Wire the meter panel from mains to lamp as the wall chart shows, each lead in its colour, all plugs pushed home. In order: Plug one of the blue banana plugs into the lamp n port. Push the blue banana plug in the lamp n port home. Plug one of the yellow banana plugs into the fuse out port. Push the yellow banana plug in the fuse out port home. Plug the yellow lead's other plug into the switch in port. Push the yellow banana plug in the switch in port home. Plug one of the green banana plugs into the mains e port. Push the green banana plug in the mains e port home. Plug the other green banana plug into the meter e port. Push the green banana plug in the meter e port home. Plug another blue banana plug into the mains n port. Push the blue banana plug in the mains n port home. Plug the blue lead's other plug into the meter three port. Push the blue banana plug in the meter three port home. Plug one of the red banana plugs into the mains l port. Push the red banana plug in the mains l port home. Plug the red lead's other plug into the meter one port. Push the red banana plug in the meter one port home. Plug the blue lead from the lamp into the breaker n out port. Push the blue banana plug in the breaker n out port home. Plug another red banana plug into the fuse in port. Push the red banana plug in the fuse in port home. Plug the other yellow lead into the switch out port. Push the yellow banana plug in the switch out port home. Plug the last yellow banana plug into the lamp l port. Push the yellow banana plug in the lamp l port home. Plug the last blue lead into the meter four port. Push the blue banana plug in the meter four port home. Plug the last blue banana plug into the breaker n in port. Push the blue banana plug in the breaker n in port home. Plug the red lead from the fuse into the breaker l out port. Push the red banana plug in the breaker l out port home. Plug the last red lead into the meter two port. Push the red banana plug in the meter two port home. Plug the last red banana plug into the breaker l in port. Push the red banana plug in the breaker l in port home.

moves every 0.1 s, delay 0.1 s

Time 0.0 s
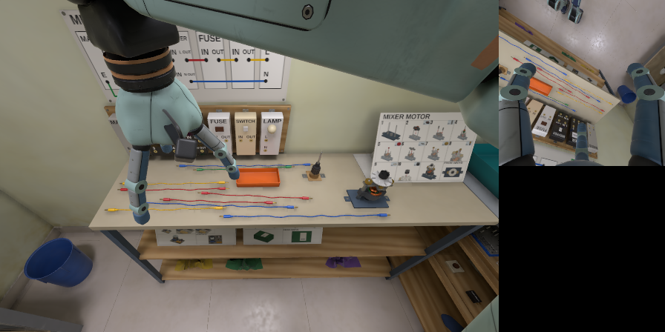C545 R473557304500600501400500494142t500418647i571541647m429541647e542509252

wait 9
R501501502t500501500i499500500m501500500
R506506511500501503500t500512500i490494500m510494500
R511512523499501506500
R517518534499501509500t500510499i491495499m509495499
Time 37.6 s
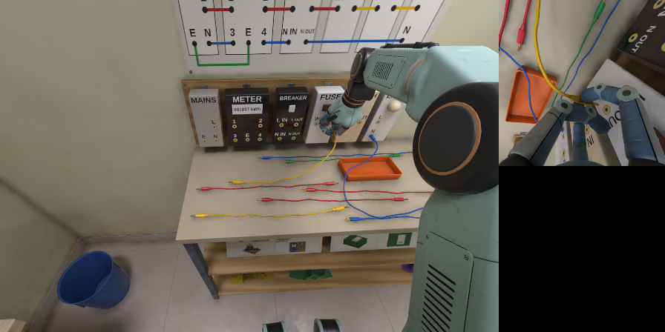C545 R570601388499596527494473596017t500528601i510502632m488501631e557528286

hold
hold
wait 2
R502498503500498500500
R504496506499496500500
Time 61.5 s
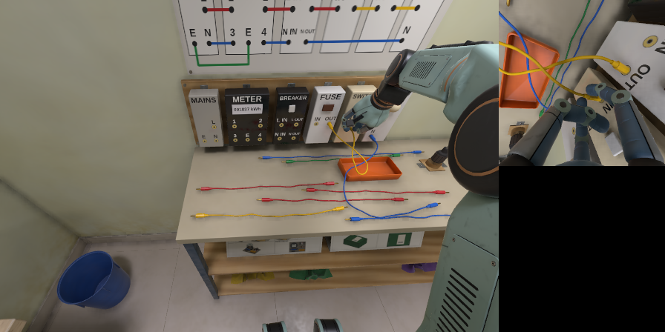C545 R587597390498591541495459591016t500528603i509505644m491504644e563525282

Ri484493489m516493489
hold
Rt500500498i484496490m516496490
Ri484497490m516497490
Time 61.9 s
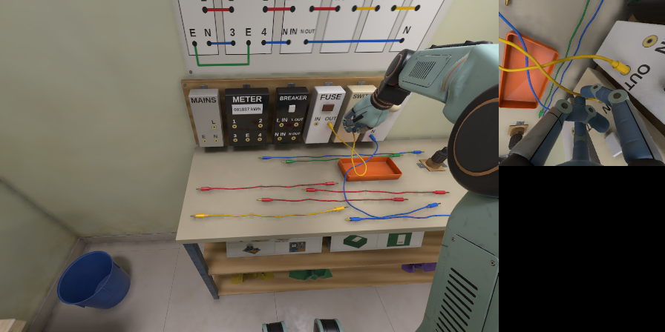C545 R587598390498591541495459591014t500528603i508501642m492501643e563525282

hold
hold
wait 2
R500500503
R500500507
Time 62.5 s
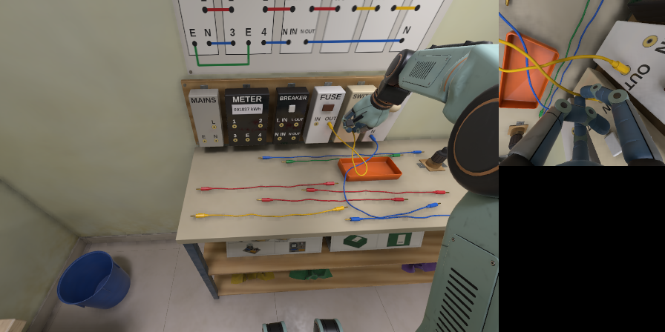C545 R587598390498591541495459591014t500528601i508501642m492501642e563525282

R499500512
R498501515
R499501516
R499501516
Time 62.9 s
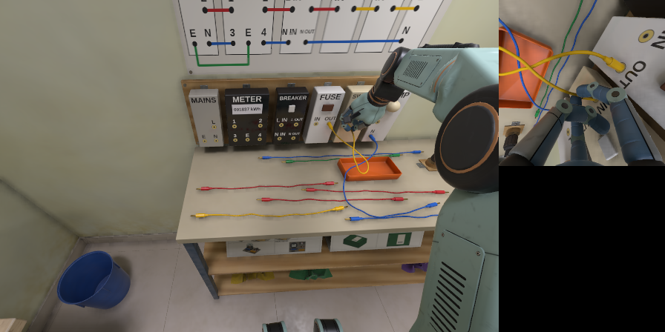C545 R586597395498591540495459591018t500528601i508492638m492492639e564529287

Rt500499499
R499502508
Rt500500501
hold
R499502505
R500502500t500500501
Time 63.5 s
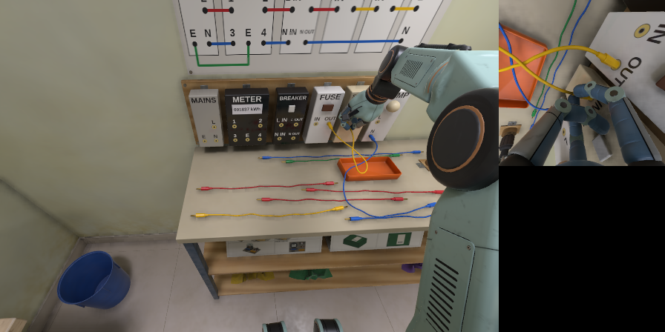C545 R586597397498591541495459591019t500528601i508491637m492491638e564530288

R500502495
R500502496
R500502499
hold
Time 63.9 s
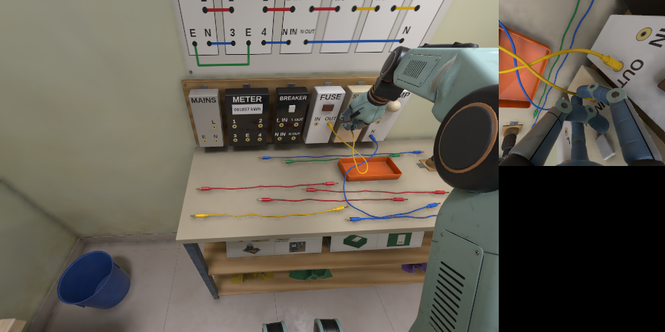C545 R586597394498591541495459591014t500528602i507496640m491496640e563528286

hold
Rt500500498i510506502m491505500
Rt500500499i509505501m492504499
Ri509505500m492504499
Rt500500501i511506502m490506501
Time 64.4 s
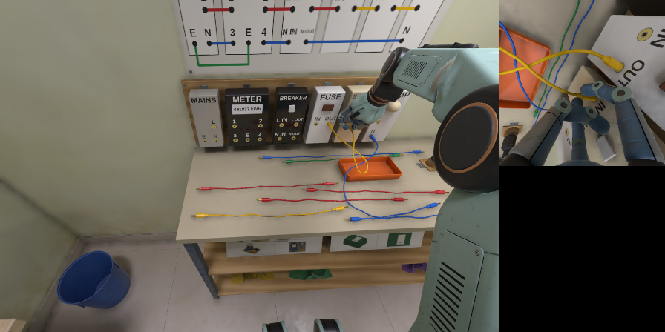C545 R586598394498591541495459591023t500528601i515501640m485500639e563528286

Rt500500502i506507505m495507505
Rt500500501i500505504m501506504
Ri496504503m505504503
Rt500500498i496502502m503503503
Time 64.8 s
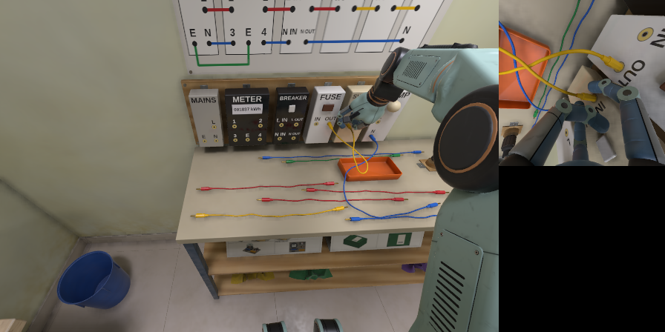C545 R586598394498591541495459591029t500528602i519508645m482507644e563528286

hold
Ri499501501m500501502
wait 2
R500494493t500500501
R500489484
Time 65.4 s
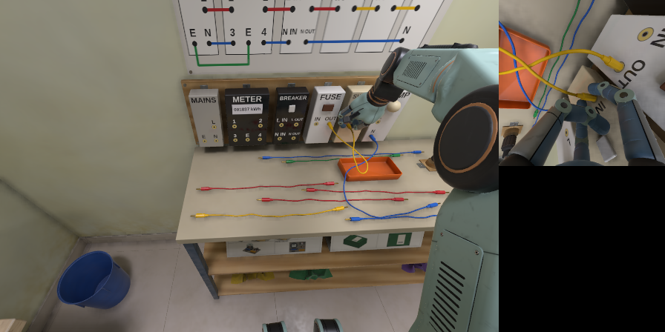C545 R586598394498591541495459591028t500528601i517510646m483509647e563527285

R497487473t500500502
R492490465499499500500
R483500461
R475510462499499500500
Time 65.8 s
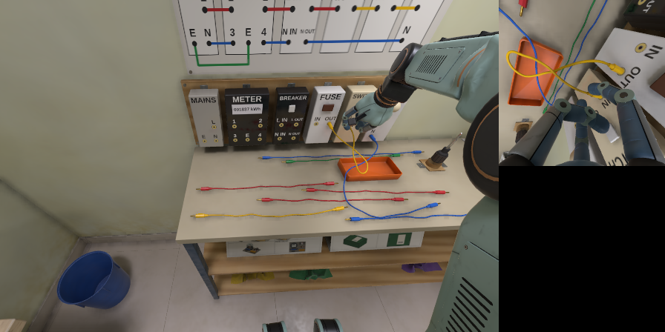C545 R585593383498591541495459591029t500528602i517510646m483509647e560520276

R466516469
R459518479499499500500
R455519488
R454520494499498501500
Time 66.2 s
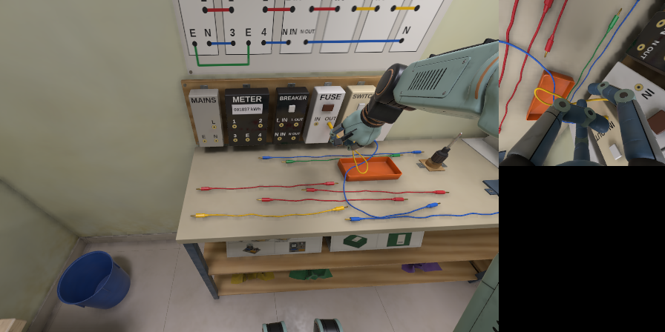C545 R570599370498591541494459591028t500528603i517510646m483509647e555514264

R453520497499498501500
R454520499499499500500
R458520506499499500500
R464520513
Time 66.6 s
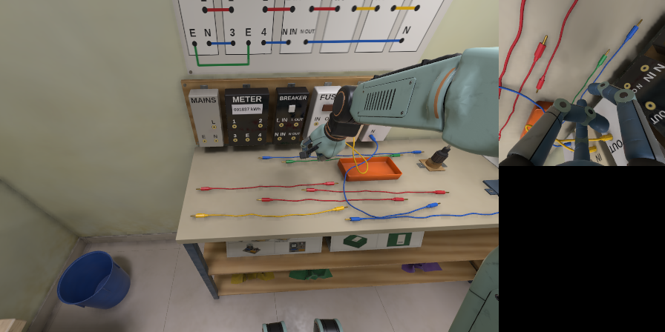C545 R547609369497592540492460591028t500528603i517510646m483509647e550515267

R478516516500499501500
R491510515
R497505509500499500500
hold
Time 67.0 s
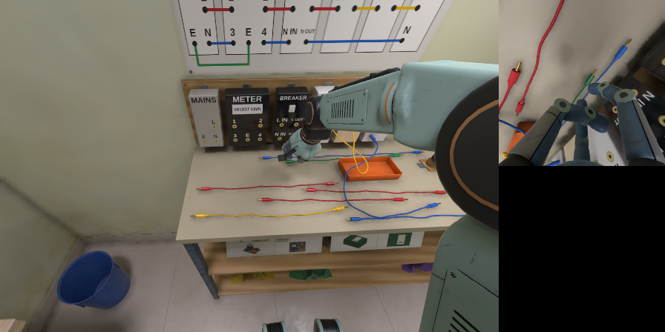C545 R539615374496592539491461592028t500528603i517510646m483509647e548518273

hold
hold
hold
hold
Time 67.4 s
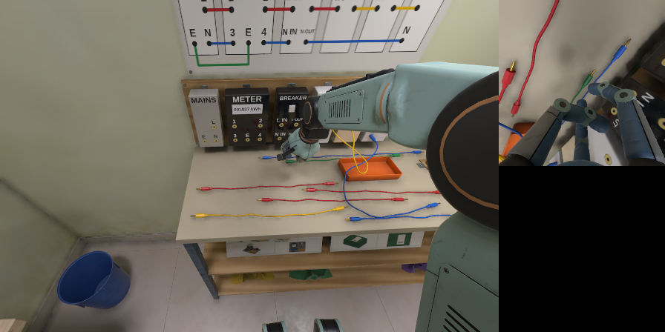C545 R539615375496592539490461591028t500528603i517510646m483509647e548519273

hold
R499500511
R497500522
R496501526
R496500523
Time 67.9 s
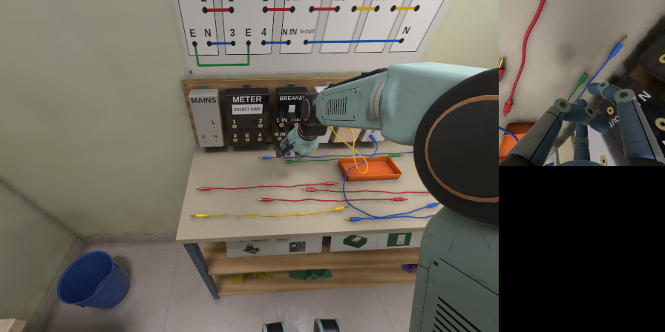C545 R538615380496592539490461592028t500528603i517510646m483509647e548521277

R498500514
hold
hold
hold
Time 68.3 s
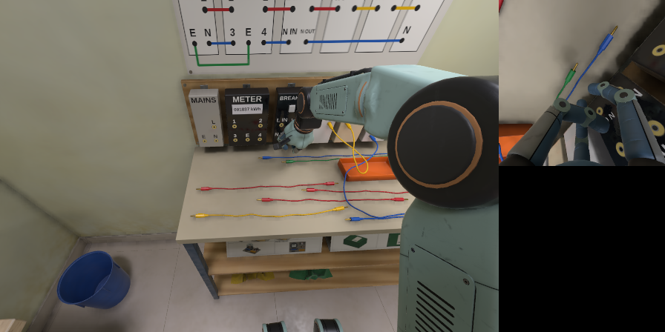C545 R537616386496592539490461592028t500528603i517510646m483509647e547524282

hold
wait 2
R500508500
R500517500
R500524500
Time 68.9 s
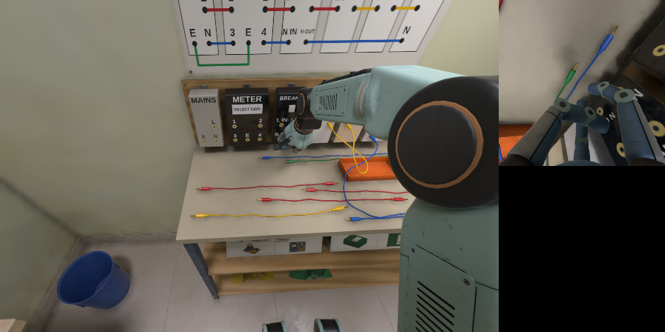C545 R537617386496592539490461591028t500528603i517510646m483509647e547525283

R500527500
R500522499
R500513496
R502505487
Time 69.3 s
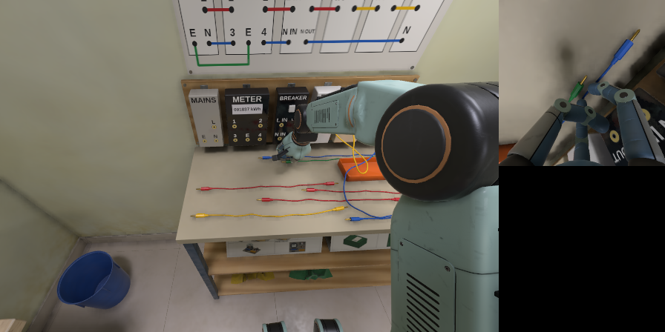C545 R537627386496592539490461592028t500528603i517510646m483509647e547527286

R503501478
R503500474
R503499475
R502496481
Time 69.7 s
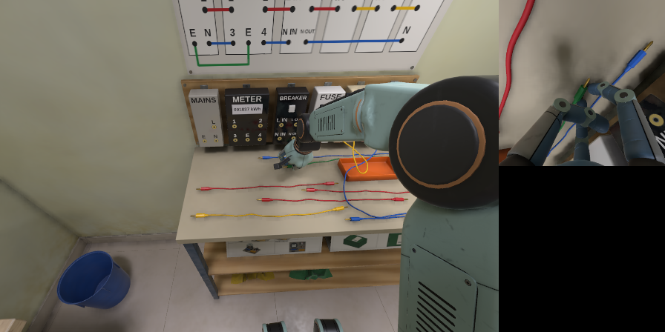C545 R538629377496592539490460591028t500528603i517510646m483509647e548522279

R501492487
R500481495
R500470500
R500472502
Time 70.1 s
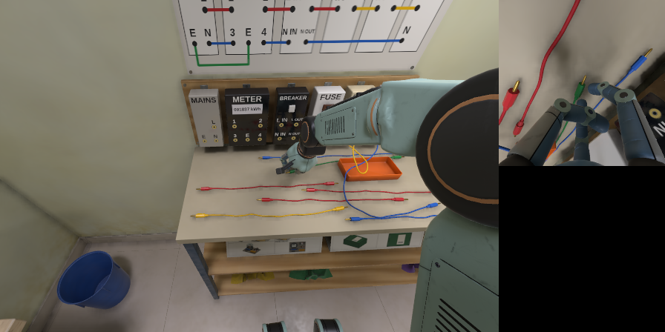C545 R539622372496592539490460591029t500528603i517510646m483509647e548518273

R500480502
R500490501
R500497500
hold
